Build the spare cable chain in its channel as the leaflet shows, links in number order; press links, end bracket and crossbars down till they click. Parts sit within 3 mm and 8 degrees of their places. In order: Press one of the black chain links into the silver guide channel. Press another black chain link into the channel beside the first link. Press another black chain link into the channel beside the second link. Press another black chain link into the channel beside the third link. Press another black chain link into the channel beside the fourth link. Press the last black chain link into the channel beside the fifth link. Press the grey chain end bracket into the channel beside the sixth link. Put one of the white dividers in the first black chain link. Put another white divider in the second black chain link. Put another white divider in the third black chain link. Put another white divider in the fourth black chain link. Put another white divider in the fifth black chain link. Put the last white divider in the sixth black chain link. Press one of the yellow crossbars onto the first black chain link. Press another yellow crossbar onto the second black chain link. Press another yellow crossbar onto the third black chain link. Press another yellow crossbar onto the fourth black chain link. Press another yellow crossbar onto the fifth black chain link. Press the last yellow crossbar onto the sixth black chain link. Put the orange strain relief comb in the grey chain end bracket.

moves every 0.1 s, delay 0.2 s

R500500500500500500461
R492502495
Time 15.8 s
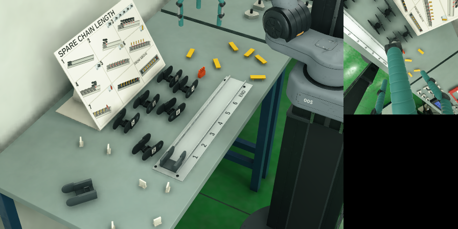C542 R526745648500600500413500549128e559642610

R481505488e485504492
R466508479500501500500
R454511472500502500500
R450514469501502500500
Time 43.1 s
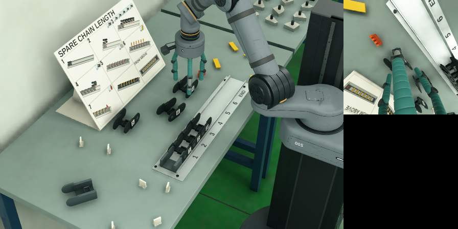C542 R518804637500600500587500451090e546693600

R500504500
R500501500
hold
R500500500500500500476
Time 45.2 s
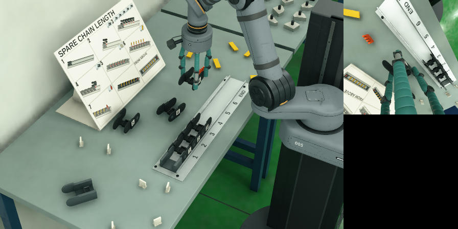C542 R524789624499600501588501453075e553683587

R520511456
R515510465499499499500
R510508476
R506505487
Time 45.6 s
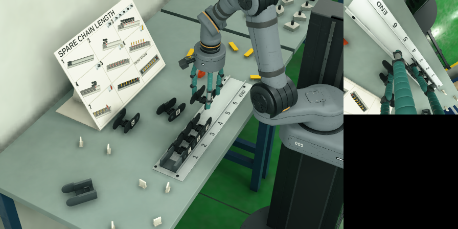C542 R533794604499600501589501455075e559678572

R503503495
hold
R500500500
hold
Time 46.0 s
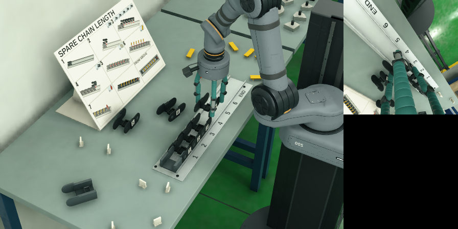C542 R535796599500600500590500456075e560678568

hold
R500502499
R500504499501499500500
R500507499
R500510500
R500513500
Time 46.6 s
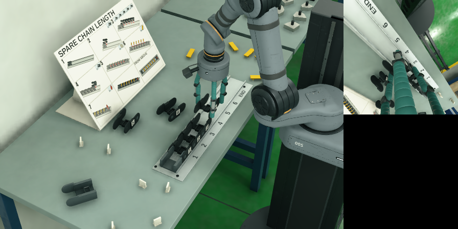C542 R535797599500600501590500456075e559678568

R500516500
R500514500500500500500
R500512500
R500510500
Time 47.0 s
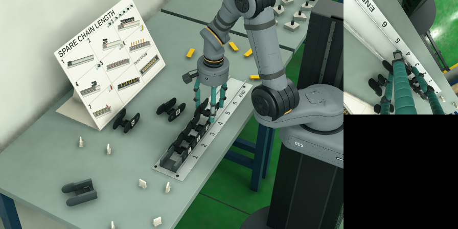C542 R535802599500600501590500456075e556680572

R500509500
R500508500
R500510500
R500510500
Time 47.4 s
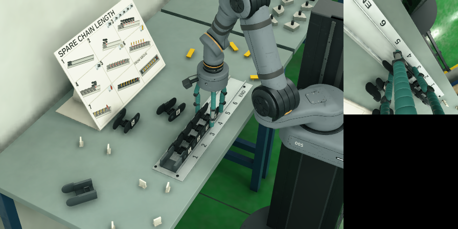C542 R535806599500600501590501456075e554682574

hold
R499506500
R499502500500500499512
R500501500
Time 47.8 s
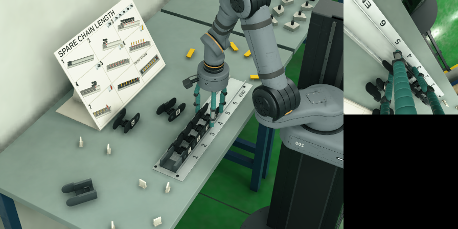C542 R535807599499600501590501456075e554682575

hold
hold
hold
R499500500
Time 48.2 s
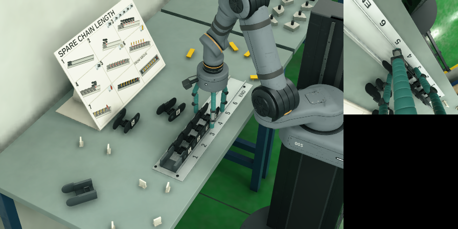C542 R535807599500600501590500456087e554682575

hold
hold
hold
R500487500
R497473500500500500503
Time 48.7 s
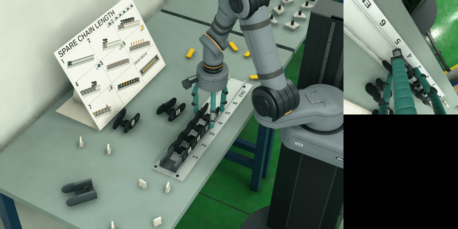C542 R535807599500600501590500456087e554682575

R482467498
R464469496500501500500
R450481496
R442494495499501499500
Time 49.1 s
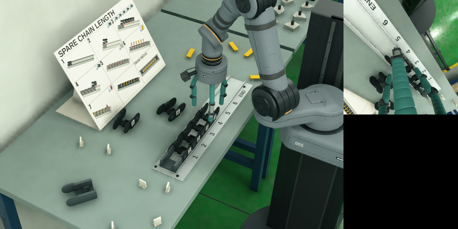C542 R532797598500600501590501456090e557679569

R439501495499501500500
R439505495499501501500
R439507494500502501500
R440508495
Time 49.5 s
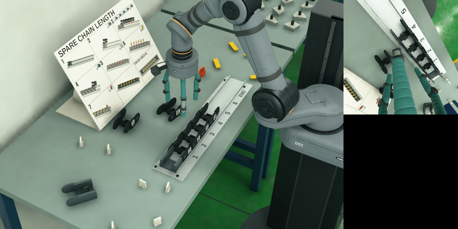C542 R508793596502600501589499454090e546683569

R440508494500501502500
R442508495499501502500
R452508496
R465507497
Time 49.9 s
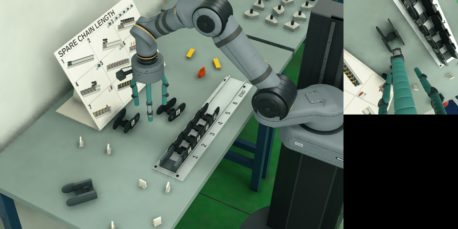C542 R482796594502600500588498452090e528695571

R481504498
hold
hold
hold
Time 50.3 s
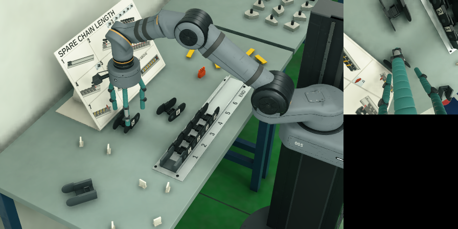C542 R467798592502600500588498452090e518705573

R499506501500501501500
R500513502501501501500
R500517502501500501500
R500517500
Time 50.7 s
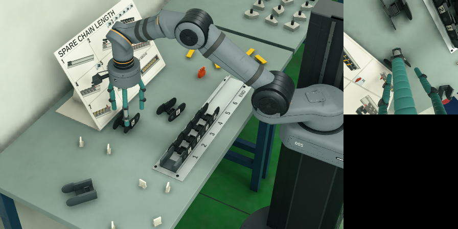C542 R467799592500600500587499451090e518705573

R500514500
R500510500500500500476
hold
hold
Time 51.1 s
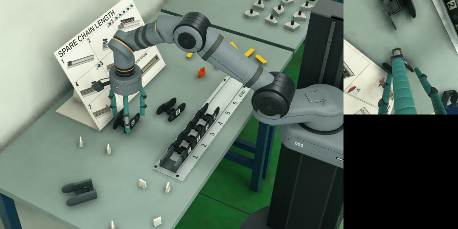C542 R467806593500600501587500451090e517708573

R500500500
hold
hold
hold
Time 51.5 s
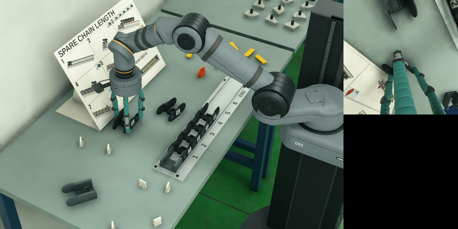C542 R467807593500600500587500451076e517709574

hold
R500498500
R500487500
R502474500500498500500
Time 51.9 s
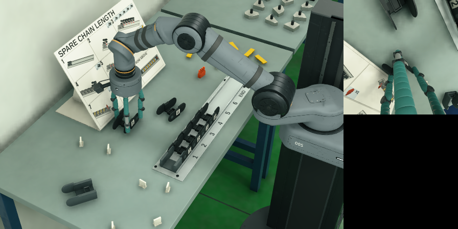C542 R467807593500600500587500451075e517709574

R509463503500487500500
R519460506500474500500
R529471508500465499500
R536485510500459498500e525473507
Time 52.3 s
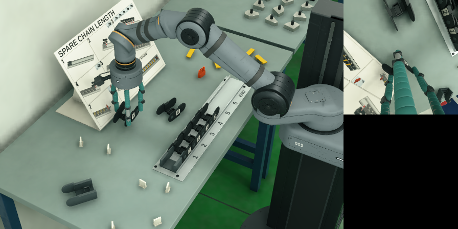C542 R468797593499600501591501459075e521703573

R537495511500457498500
R536499512500457499500
R535501510500456499500
R533502509500456499500
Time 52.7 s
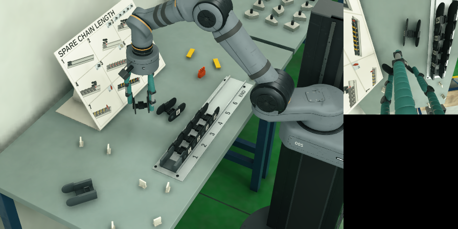C542 R482789597499600501598501517075e532690575

R532502509500457498500
R531502510500457498500
R531503509500456499500
R531504509500456499500
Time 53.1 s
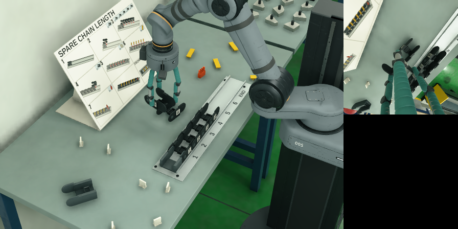C542 R497789602499600500567500575075e541684577

R532504510500457499500
R532504510500457499500
R533504510500456499500
R535505510500456499500
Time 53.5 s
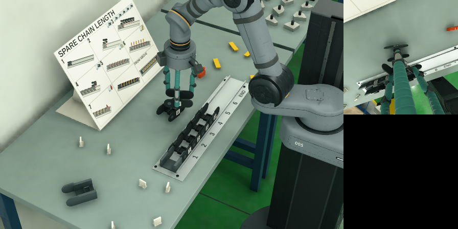C542 R511791606499600500506500600075e549680581

R537505511500457499500
R538506512500459499500
R533506510500467499500
R525506507500477499500
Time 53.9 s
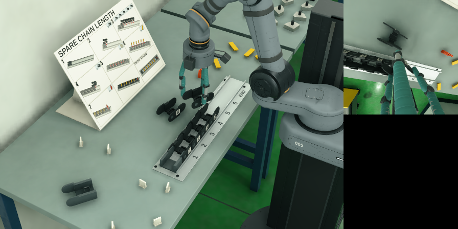C542 R526793611499600500442500582075e559677585

R515504504500487499500
R506502502500495499500
hold
R500500500500500500500
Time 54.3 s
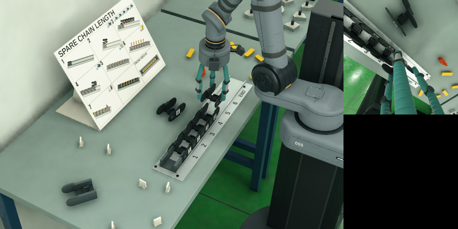C542 R537796614500600500416500555075e564676589

hold
hold
R502502500500500499500
R503504500
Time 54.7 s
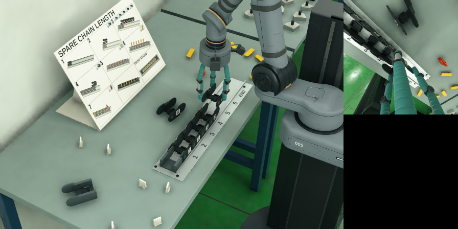C542 R538796614500600500416500554075e564676589

R502507500499500499500
R500509500
R499513500500500500500
R500516500
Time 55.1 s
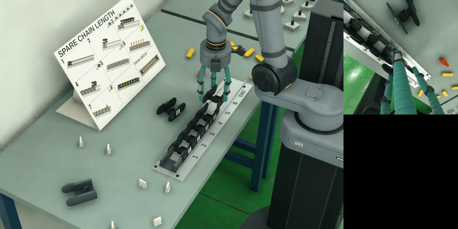C542 R539798614501600499416502554075e563677590

R500515500
R500512500
R500510500
R500509499
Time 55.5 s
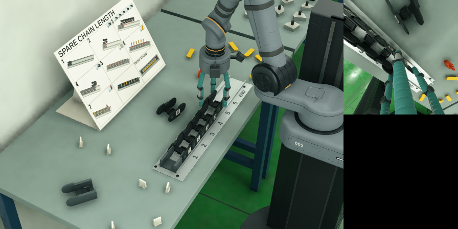C542 R538804614501600499416502554075e558679595

R501508500
R501510500
R501511500
R501510500
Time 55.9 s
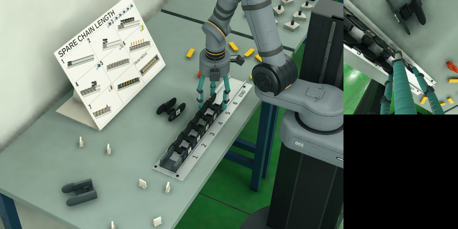C542 R538807614501600499416501554075e556680597

R501506500
R501503500500500499512
R501502500
hold
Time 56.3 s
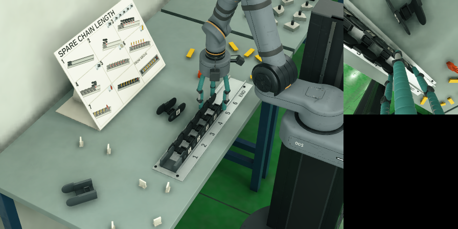C542 R538807614501600499416501554075e557680597

R500499500
hold
hold
hold
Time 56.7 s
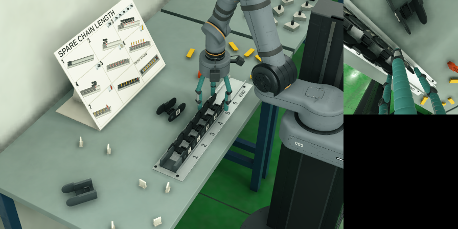C542 R539807614502600499416502554087e556680597

R500487500
R497473499500504500503
R486467496500518501503
R472469493500533500503
R461483491500541500500
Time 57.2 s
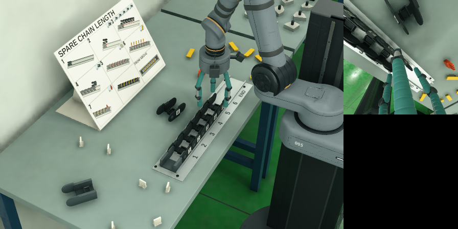C542 R538801614501600499417502556087e560678593

R456498490500544500500
R454507489500544500500
R455511489501541501500
R462511491501533501500
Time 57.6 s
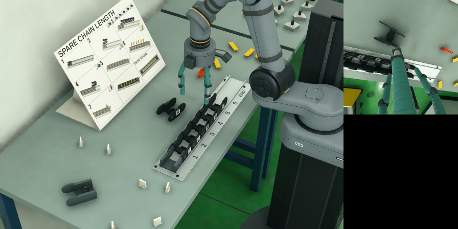C542 R523793611501600499461501592090e555678585

R470508493501523501500
R483504496501511501500
R494501498
R499500500500500502500
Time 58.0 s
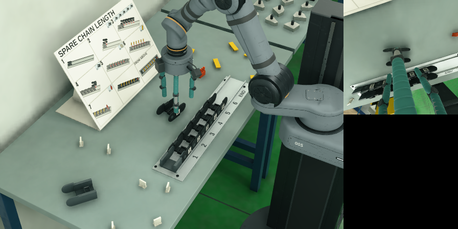C542 R506798607501600500511500599090e542684583

hold
hold
R500507501500500500500
R501514501
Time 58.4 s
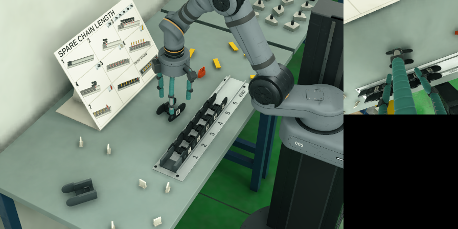C542 R505798606500600500513500599090e542685583

R501517501
R500517500500501500500
R500514500
R500510500
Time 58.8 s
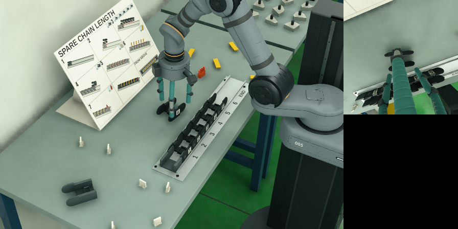C542 R505803607500600500513500599090e539687585

hold
hold
hold
R500500500500499500476
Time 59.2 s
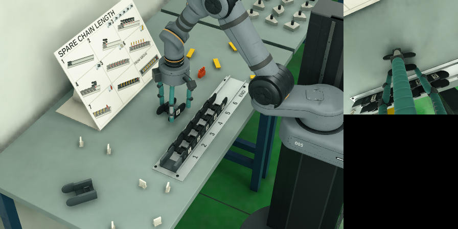C542 R505808607500600500514500599090e537689586

hold
R500500500500500500500
hold
hold
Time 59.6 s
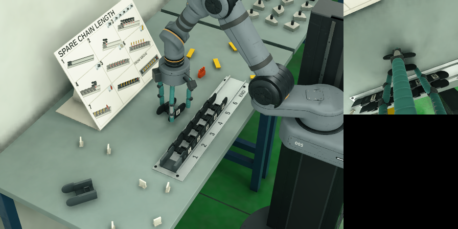C542 R505807607500600500514500599086e537689586

hold
hold
hold
R500493500
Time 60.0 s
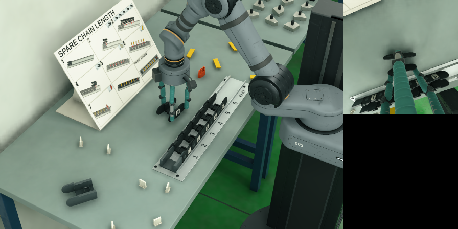C542 R505807607500600500514500599075e537689586

R500481500
R500471500
R500468500
R500476500
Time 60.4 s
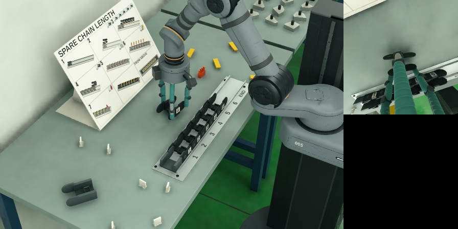C542 R505804607500600500514500599075e539687585

R500489500
hold
hold
hold
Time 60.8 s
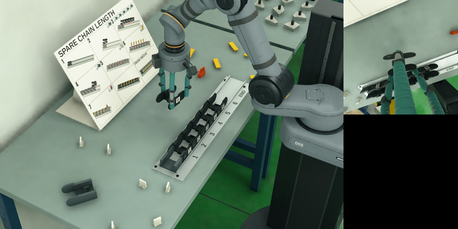C542 R505794607500600500514500599075e544683582

B501500497
B505500490
B510500479
B516500467
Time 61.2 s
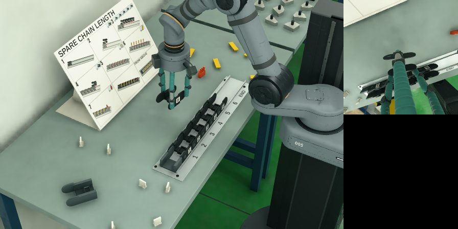C542 R505794607500600500514500599075e544683582

B521501456
B525502446
B529502439
B533504433
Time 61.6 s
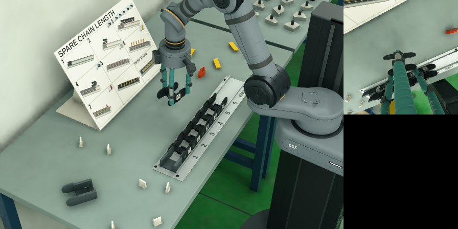C542 R506794612500600500523500597075e542683584

B535507428
B536509424
B537511423
B536513423
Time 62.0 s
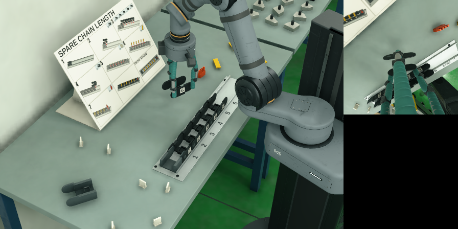C542 R511794621500600500543500590075e541683586

B534515426
B531516430
B527516434
B523515442
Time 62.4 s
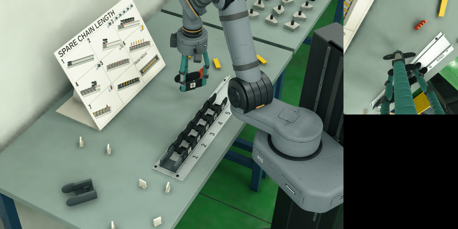C542 R521794628500600500562500578075e542683587

B519514450
B514512460
B510509470
B506506482
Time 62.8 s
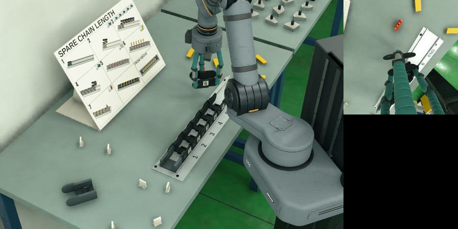C542 R533794630500600500576500565075e546683586

B503502493
hold
hold
hold
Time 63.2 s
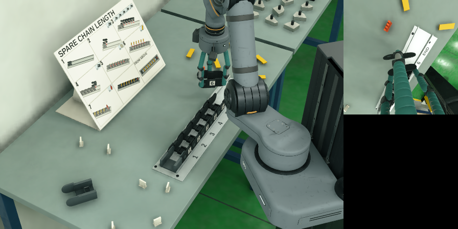C542 R537794630500600500580500560075e548683586

hold
hold
R505500498500491500500
R512500495500480500500
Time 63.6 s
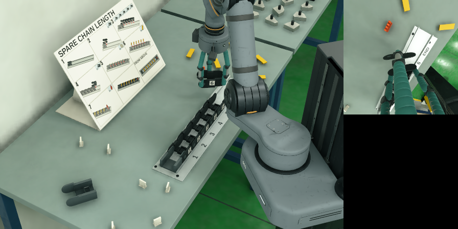C542 R537794631500600500580500561075e547683586

R516500493500470500500
R517500492499462499500
R517500492499459499500
R517502492499460500500
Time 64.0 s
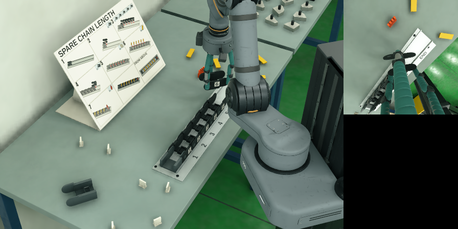C542 R541794629500600500560500580075e551682584

R514503494500469500500
R510504496500479500500
R506503498500488499500
R503502499499493499500
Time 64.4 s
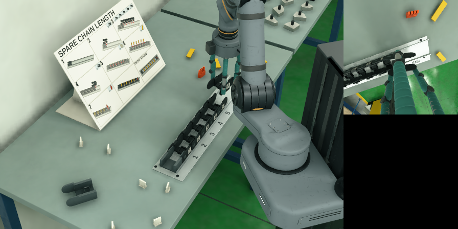C542 R549795626500600500507500600075e556680583

R502500499500497500500
R501500500
R500500500500500500500
hold
